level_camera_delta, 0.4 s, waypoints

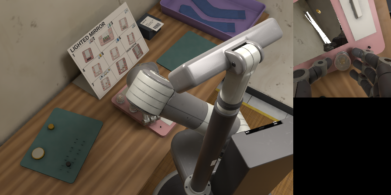R -3 1202 774, 0 100 0, 41 0 -91, 48, tips 0 -35 176, 30 31 178, 0 36 178, -30 31 177. Base. Camera 1270, 0 81 58, 100 0 0

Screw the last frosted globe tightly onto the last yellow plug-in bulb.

R499501499500406500498t500499500i500502500m500497500r500502501 B500500500
